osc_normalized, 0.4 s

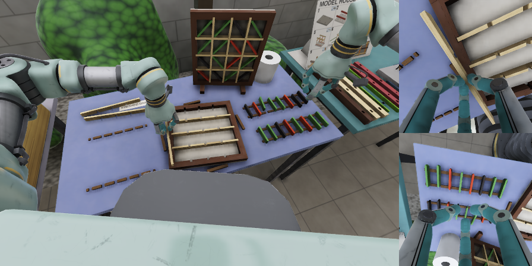R 553 -348 178, 0 0 -100, 0 100 0, 20, tips 0 -18 147, 16 9 146, -16 9 146. L 442 153 72, 0 -2 -100, 32 -95 2, 2, tips 0 11 146, 6 -6 144, -4 -6 145. Base. Camera 96 4 598, 54 4 -84, 7 -100 0

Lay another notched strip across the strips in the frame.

[0.000, -0.002, -0.001, 0.000, 0.000, 0.000, 0.71, 0.000, 0.000, 0.000, 0.000, 0.000, 0.000, 0.000, 0.000, 0.000, 0.183, -0.569, -0.023, -0.009, 0.002, -0.056, 0.63, 0.000, 0.000, 0.000, 0.000, 0.000, 0.000, 0.000, 0.000, 0.000, 0.000, 0.000, 0.000]
